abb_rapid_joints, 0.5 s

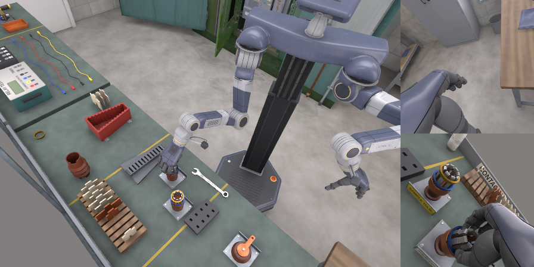R joints -11 23 41 94 -6 -74 -26, 519 -357 98, -2 -12 -99, 99 -15 0, 38, tips 15 19 124, 22 72 126, 4 73 126, -12 65 122, -28 67 109. L joints 53 94 -93 109 76 -114 158, 410 308 250, 11 -5 -99, 23 -97 7, 96, tips 15 12 123, 21 -106 124, 4 -106 125, -13 -107 122, -28 -104 102. Torso joints 684. Base. Camera 1002 -67 1051, -59 -21 -78, -40 91 6
T_ROB_R: MoveAbsJ [-11.4,22.7,40.6,93.9,-6.2,-74.0,-25.8], vmax, fine, tool0;
T_ROB_R: g_MoveTo 38.0;
T_ROB_R: Set_thumb [15.3,19.5,124.1];
T_ROB_R: Set_index [21.5,72.0,125.6];
T_ROB_R: Set_middle [3.9,73.0,125.7];
T_ROB_R: Set_ring [-12.5,65.0,121.6];
T_ROB_R: Set_little [-27.5,67.1,109.4];
T_ROB_L: MoveAbsJ [53.2,94.4,-93.4,108.9,76.0,-114.2,157.6], vmax, fine, tool0;
T_ROB_L: g_MoveTo 96.0;
T_ROB_L: Set_thumb [15.0,12.0,123.1];
T_ROB_L: Set_index [21.1,-105.7,124.2];
T_ROB_L: Set_middle [4.0,-106.2,125.3];
T_ROB_L: Set_ring [-12.5,-106.9,121.6];
T_ROB_L: Set_little [-28.1,-104.4,102.2];
Set_torso [683.8];
Set_base [0.0,0.0,0.0];

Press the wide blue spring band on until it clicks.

T_ROB_R: MoveAbsJ [-11.4,21.8,40.7,92.1,-5.7,-71.7,-25.7], vmax, fine, tool0;
T_ROB_R: g_MoveTo 23.1;
T_ROB_R: Set_thumb [12.8,32.8,122.0];
T_ROB_R: Set_index [21.5,63.0,123.7];
T_ROB_R: Set_middle [3.9,65.3,123.8];
T_ROB_R: Set_ring [-12.5,65.4,121.7];
T_ROB_R: Set_little [-27.4,67.5,109.4];
T_ROB_L: MoveAbsJ [52.9,94.4,-93.4,108.5,76.0,-114.2,157.5], vmax, fine, tool0;
Set_base [-0.1,-0.1,0.0];
